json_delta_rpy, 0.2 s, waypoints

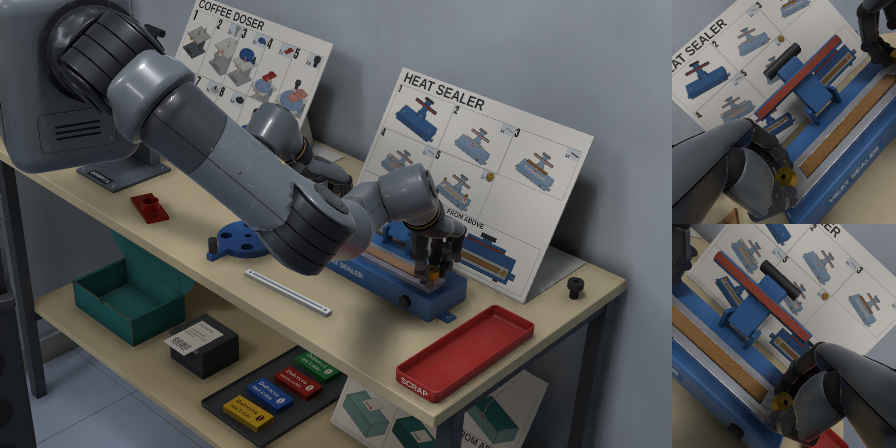R 592 -116 75, 0 -1 -100, 89 46 -1, 16, tips 17 29 123, 25 62 124, 6 62 124, -13 42 57. L 506 100 77, 1 -1 -100, -99 -16 0, 16, tips 16 -31 123, 25 -65 124, 6 -63 124, -14 -43 57. Base. Camera -170 -1378 1001, 37 79 -50, 91 -41 2

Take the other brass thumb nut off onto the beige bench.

{"right": {"position": {"x": 2.0, "y": -2.3, "z": -0.2}, "rotation": {"roll": 0.3, "pitch": 0.3, "yaw": 17.1}, "grip": 0.01, "thumb": {"thumb_x": 1.0, "thumb_y": 20.5, "thumb_z": -6.4}, "index": {"index_x": -1.0, "index_y": -7.8, "index_z": -2.3}, "middle": {"middle_x": 0.0, "middle_y": -9.1, "middle_z": -3.9}, "ring": {"ring_x": 0.2, "ring_y": -0.8, "ring_z": 0.5}}, "left": {"position": {"x": 0.1, "y": -1.8, "z": 0.9}, "rotation": {"roll": 0.2, "pitch": -0.2, "yaw": 17.5}, "grip": 0.02, "thumb": {"thumb_x": 4.2, "thumb_y": -17.7, "thumb_z": -6.0}, "index": {"index_x": -1.0, "index_y": 12.0, "index_z": -3.8}, "middle": {"middle_x": 0.0, "middle_y": 6.4, "middle_z": -3.1}, "ring": {"ring_x": 0.1, "ring_y": 0.0, "ring_z": -0.3}}}
